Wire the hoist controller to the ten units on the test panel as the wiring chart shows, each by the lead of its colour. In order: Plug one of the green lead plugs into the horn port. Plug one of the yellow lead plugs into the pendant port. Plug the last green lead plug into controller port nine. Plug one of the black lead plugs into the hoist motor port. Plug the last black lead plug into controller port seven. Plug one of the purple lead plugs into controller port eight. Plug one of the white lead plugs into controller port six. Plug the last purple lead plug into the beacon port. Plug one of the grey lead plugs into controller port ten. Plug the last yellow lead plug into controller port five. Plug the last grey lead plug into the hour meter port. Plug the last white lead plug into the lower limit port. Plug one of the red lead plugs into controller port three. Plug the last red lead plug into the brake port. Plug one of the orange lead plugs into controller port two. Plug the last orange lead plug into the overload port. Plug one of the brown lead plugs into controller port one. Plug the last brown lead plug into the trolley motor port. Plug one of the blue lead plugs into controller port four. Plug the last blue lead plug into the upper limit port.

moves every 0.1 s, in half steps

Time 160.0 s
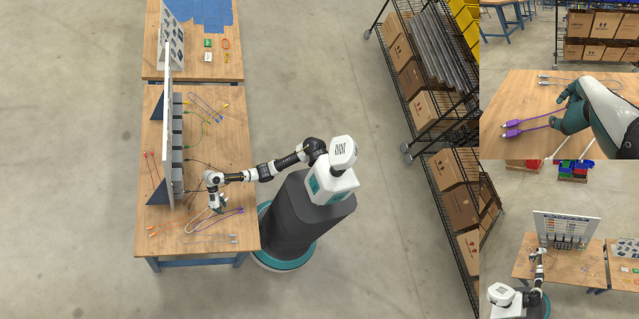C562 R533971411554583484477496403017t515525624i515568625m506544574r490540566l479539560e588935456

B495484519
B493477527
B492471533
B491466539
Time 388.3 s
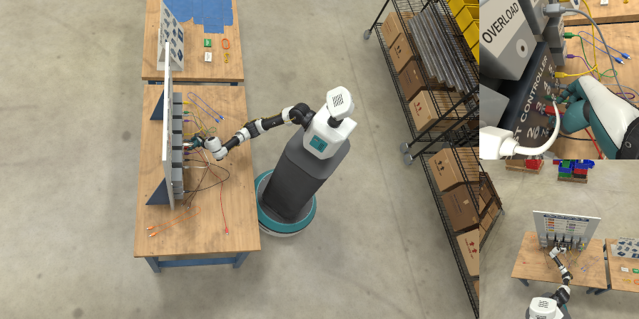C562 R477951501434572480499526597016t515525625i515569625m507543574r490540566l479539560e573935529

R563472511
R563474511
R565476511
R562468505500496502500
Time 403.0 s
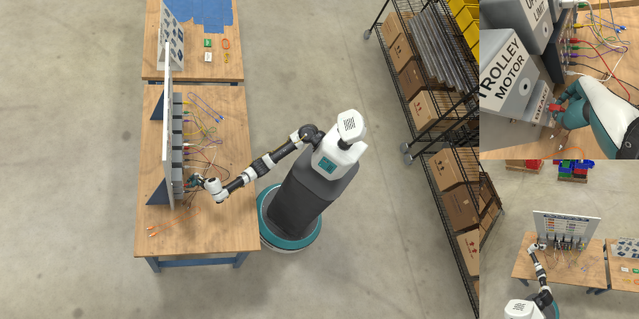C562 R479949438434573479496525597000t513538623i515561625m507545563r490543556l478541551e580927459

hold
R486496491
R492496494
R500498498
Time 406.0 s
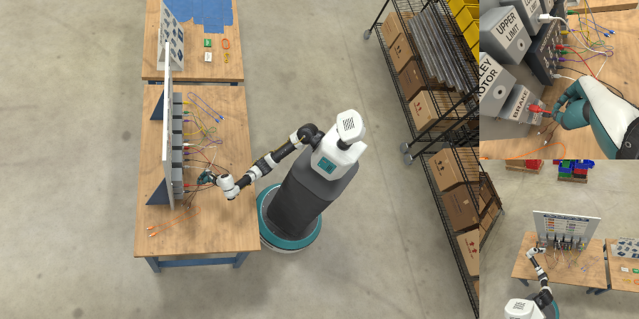C562 R496942441434572478495525597000t516539623i517552624m506543573r490540565l479539559e588937467

R529474480510470493500t500508497i501493497m500500497r500500497l501500497
R506476462515456491500t500501500i500499500m500501500r499500500l500500501
R495478454516450493500t500501500i500499500m500500497r500501498l500501498
R493478454516450493500t500499501i500501501m500500497r500501498
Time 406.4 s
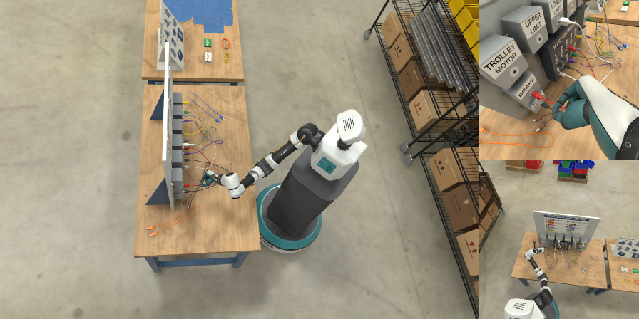C562 R499938435444577469474519595000t515540623i517553624m506544572r490540564l479539558e589938465

R492478456516450493500m500500502r500500502l500500501
R494478456516450495500t501507498i501494498m500500501r500500501l500500501
R496478456518450495500t500498501i499503501m500499503r500500502l500499503
R497478454516448495500m500500502r500500502
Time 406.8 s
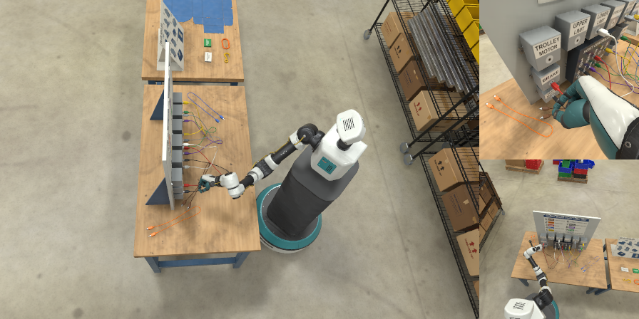C562 R498935425461584462442510581000t515541623i517552624m506544572r490541564l478540558e587935462

R496480454516450497500
R498480456516450499500r500500501
R500480454516450499500
R500478456516450499500
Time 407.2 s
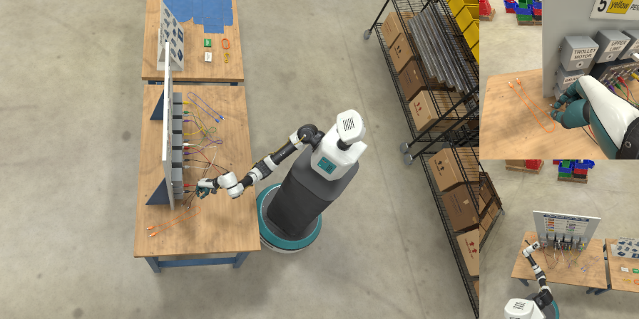C562 R497932415477589461417503555000t515538624i516556626m506544574r490540566l478539560e585931459

R502480456514448501500
R502480456514448501500
R502482456514448501500
R504482456514450503500
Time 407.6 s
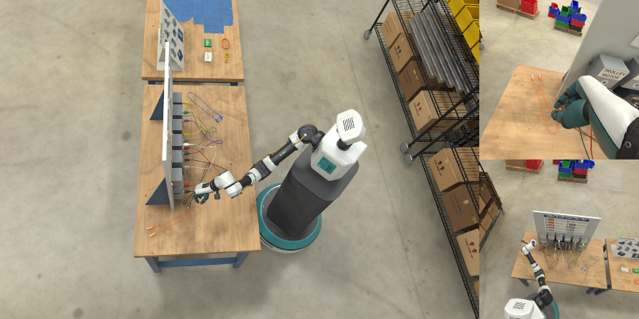C562 R498928405493594467401499516000t515537624i516556626m506544574r490540566l478539560e582927455

R506482458514450505500
R508482460512452505500
R508484466510456505500
R508486470508462504500
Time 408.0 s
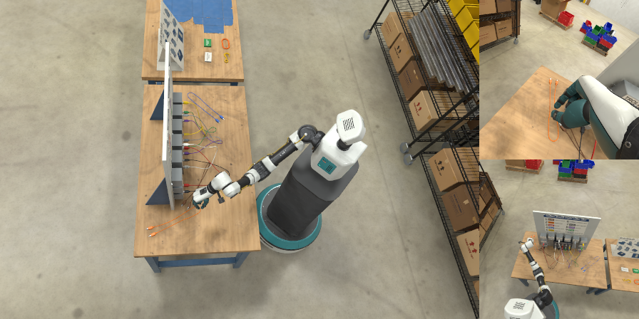C562 R499925397501597474402496481000t515537624i516556626m506544574r490540566l478539560e580922452

R507488476506468502500
R507490482504478502500
R504492492502490502500
R504496498
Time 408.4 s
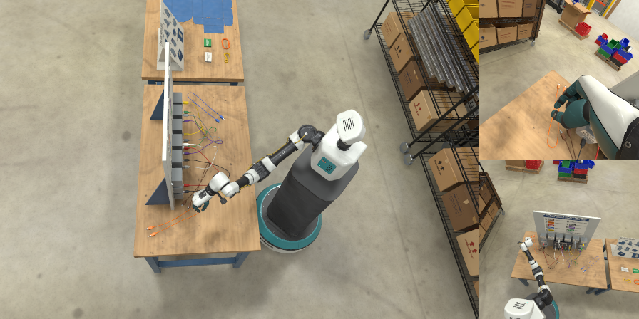C562 R499924393503598478406495465000t515537624i516556626m506544574r490540566l478539560e578919450

hold
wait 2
B501500500
B504504498
B512510493
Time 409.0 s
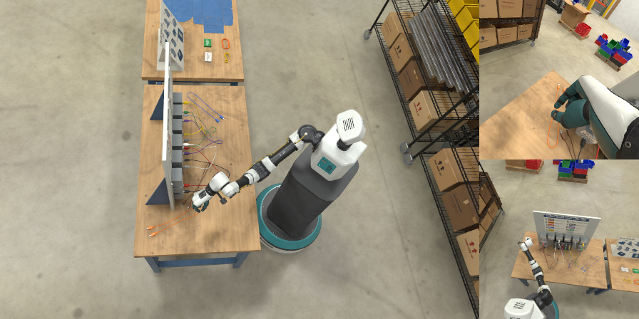C562 R499924393503597478406495465000t515537624i516556626m506544574r490540566l478539560e578919450

B521516488
B528522485
B534527482
B540531479
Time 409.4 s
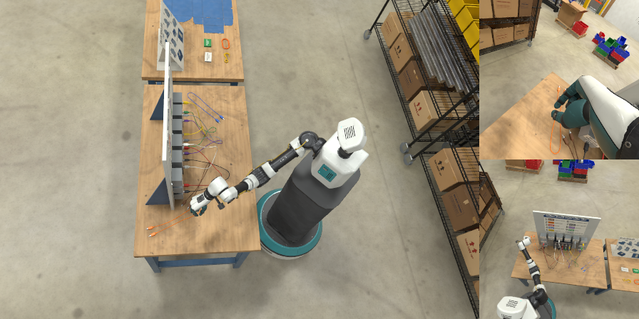C562 R496924386502598478405495469000t515537624i516556626m506544574r490540566l478539560e578919439

B544533476
B544534476
B543534476
B541532478
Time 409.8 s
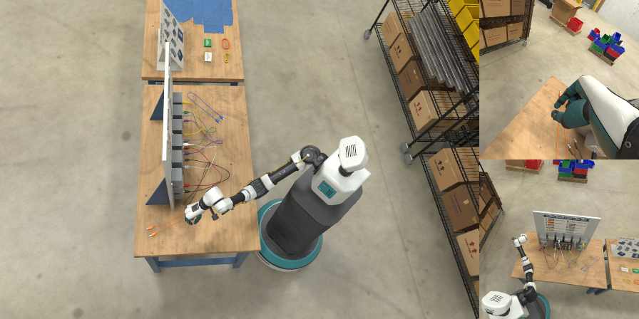C562 R490925376501598478403495475000t515537624i516556626m506544574r490540566l478539560e575919423

B538529479
B531523483
B524519487
B515512492
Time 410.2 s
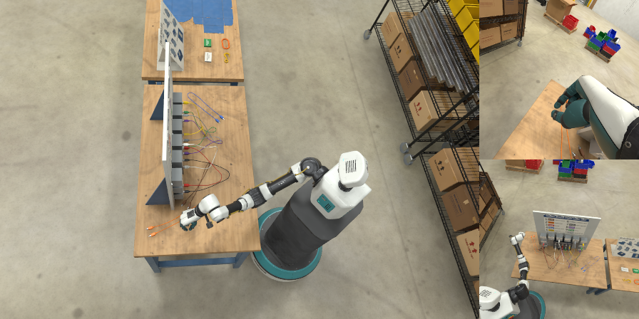C562 R484925367500598478402495481000t515537624i516556626m506544574r490540566l478539560e572920412

B507505496
hold
hold
hold
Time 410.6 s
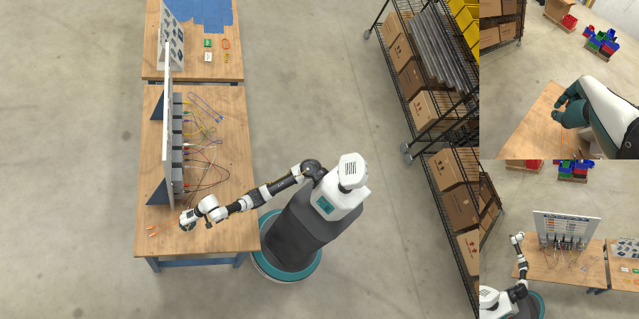C562 R484924368499597478402495482000t515537624i516556626m506544574r490540566l478539560e571920410

hold
hold
hold
hold
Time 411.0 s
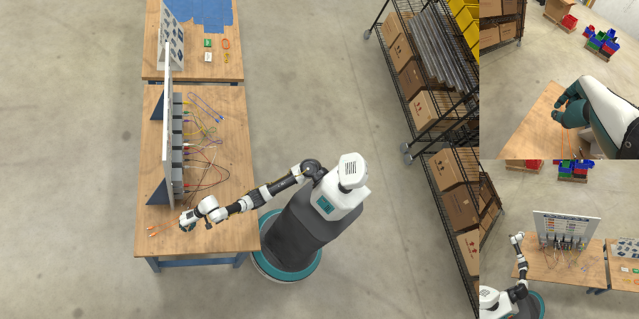C562 R484924367499598478402495482000t515537624i516556626m506544574r490540566l478539560e572919410

hold
hold
hold
R503512510504486502500
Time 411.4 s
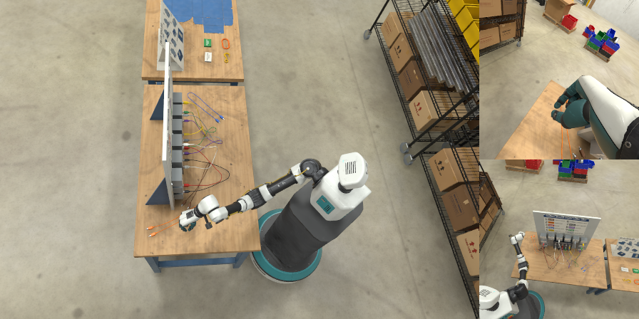C562 R484924367499598478402495482000t515537624i516556626m506544574r490540566l478539560e572919410

R501530524508472503500
R500546536513464507500
R501554542513458507500
R506558546515452508500
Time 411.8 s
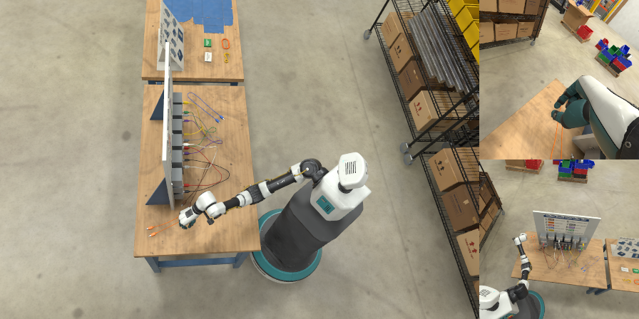C562 R484934374501599486409495458000t515537624i516556626m506544574r490540566l478539560e571923419

R506558548515450508500
R508562549513450510500
R508562551513450510500
R510564553511450511500
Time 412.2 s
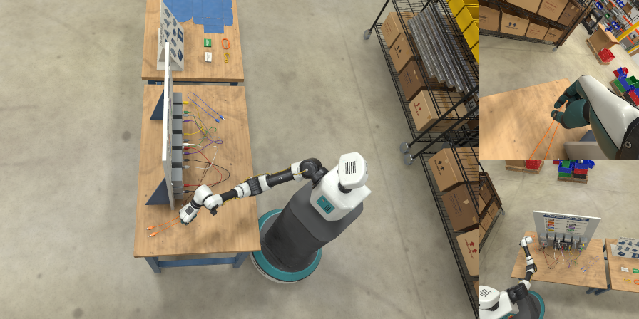C562 R484947385497600496431495428000t515537624i516556626m506544574r490540566l478539560e572927432

R513562555512450513500
R515564557512450513500
R515564559510448513500
R515562561508450515500
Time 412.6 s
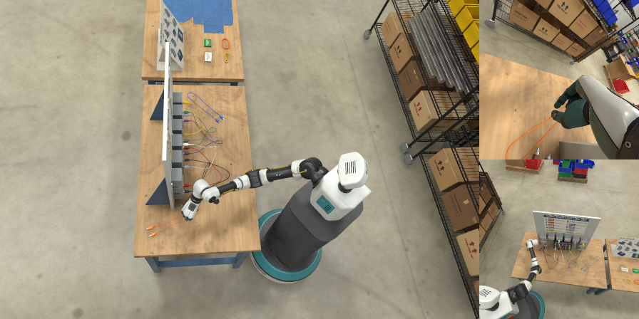C562 R486962397488599502462497408000t515537624i516556626m506544574r490540566l478539560e573928444

R518562562508452515500
R520560562506454515500
R517556558504458514500
R513556543503470512500
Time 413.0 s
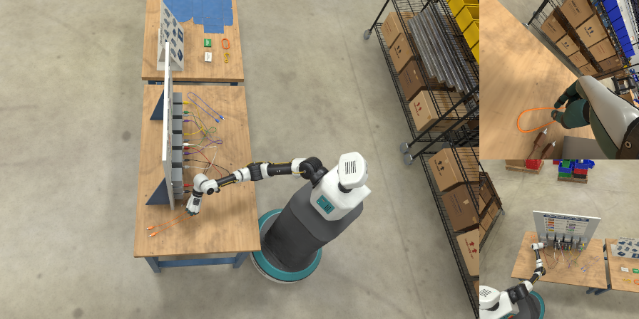C562 R489975410477597500494499400000t515537624i516556626m506544574r490540566l478539560e575928455

R509556523503484506500
R505552509
R504542502500498502500
R504524500
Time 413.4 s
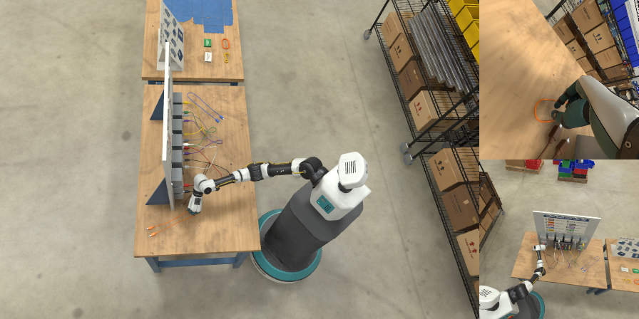C562 R490985413474597500502500400000t515537624i516556626m506544574r490540566l478539560e576929454

R504506500500500500500
hold
R504496500
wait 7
R504498502i500501500
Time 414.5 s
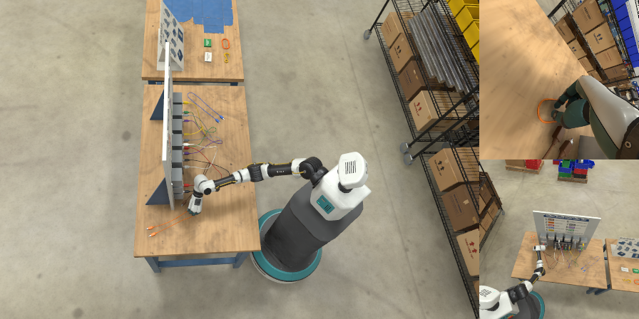C562 R490988413474597499502500400000t515537624i516556626m506544574r490540566l478539560e576929453

hold
R504500502
R502500500
R510500501
R522500501
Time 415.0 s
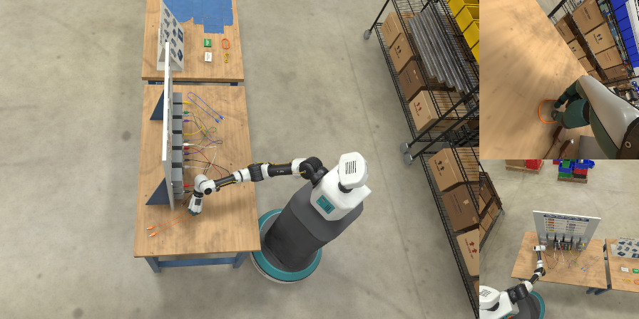C562 R491988413474597499502500400000t515537624i516557625m506544574r490540566l478539560e576929454

R535498504
R545498507
R555498505
R565498504
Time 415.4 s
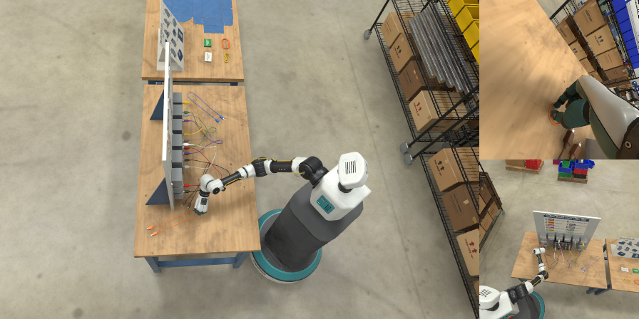C562 R499988414474597500502500400000t515537624i516557625m506544574r490540566l478539560e583932463

R571498502
R572498499i500499500
R574498497
R572500495
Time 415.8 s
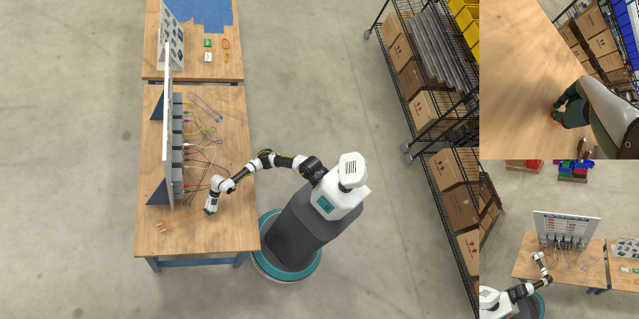C562 R513988414474597500502500400000t515537624i516556626m506544574r490540566l478539560e592932477

R572500493
R570498494i500501500
R572500493
R570500494
